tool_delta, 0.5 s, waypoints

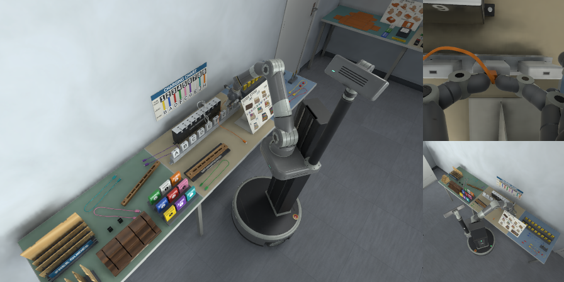R 152 1320 1512, -16 96 21, 68 -5 73, 6, tips 0 -17 157, 30 95 176, 0 12 159, -30 94 176. Base. Camera 1442, 0 76 65, 100 0 0

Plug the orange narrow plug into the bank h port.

R498500507500500500494t500507496i500499500m500487494r500500500 B500500500
